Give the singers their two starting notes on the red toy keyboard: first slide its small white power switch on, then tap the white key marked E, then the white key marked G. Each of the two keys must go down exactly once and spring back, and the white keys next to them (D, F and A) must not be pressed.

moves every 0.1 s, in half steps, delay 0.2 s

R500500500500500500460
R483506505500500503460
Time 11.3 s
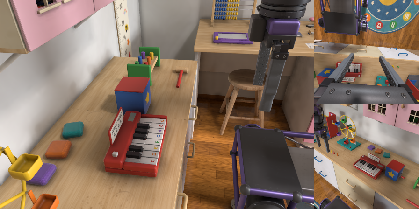C534 R544563347501600500480500402080e611455383

R457516514501500507460
R432526523502500511460
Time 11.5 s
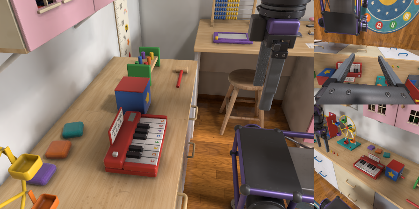C534 R544563347501600500480500402066e611455383

R415532527503500516460
R408538528505500517470
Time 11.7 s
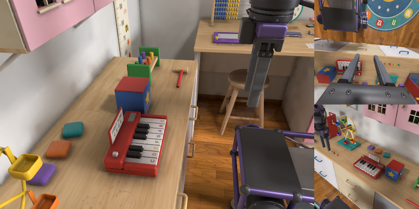C534 R538565349497600501480500402037e608456382

R406540527505498517500
R408540528502498517500
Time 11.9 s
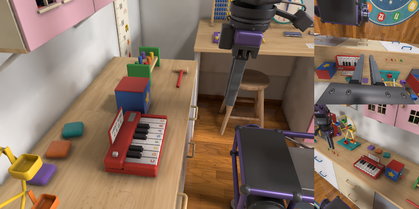C534 R526570353490599503480500402001e600459381

R409542530502500517500
R409546527503500519500
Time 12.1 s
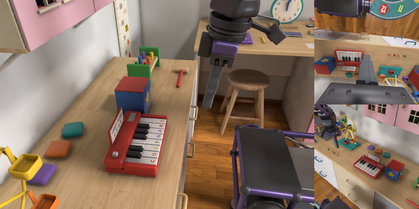C534 R516574356484599503481500402000e594462380

R411548525503498519500
R415550524503498519500
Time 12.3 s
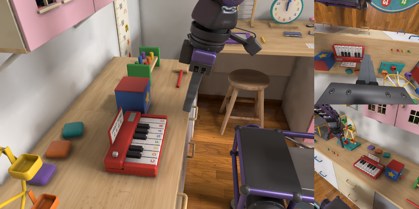C534 R506579359478597505480500402000e588466378

R415554524503500519500
R418560519503500519500
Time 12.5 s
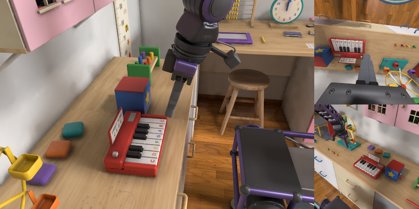C534 R499583362473596505481500402000e585468378

R422564521502500517500
R434562516503498516500
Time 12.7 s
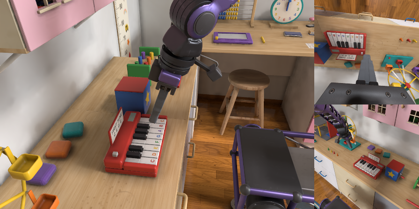C534 R490590364467594506481500402000e579473376

R447556512502500514500
R464542505502500511500
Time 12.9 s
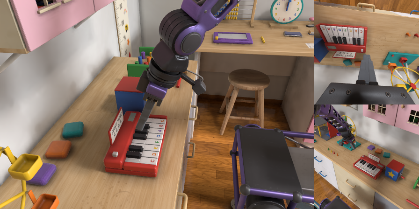C534 R481597367462592507481500402000e573479375

R479526503
R490512501501500504500
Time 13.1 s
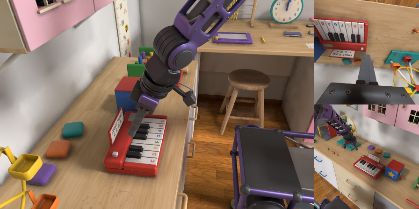C534 R476603368458590508481500402000e568485372

R496506501500500503500
hold
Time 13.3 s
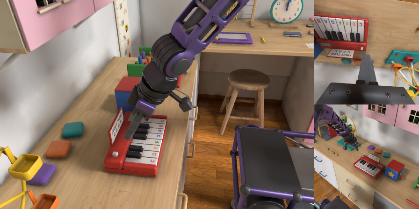C534 R474605368456589509481500402000e567487371

hold
R498504501
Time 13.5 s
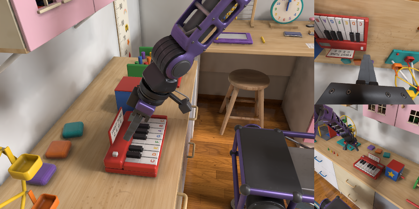C534 R474605368455589508482500402000e566488370

R481524503
R461544505500498500500
R454556506
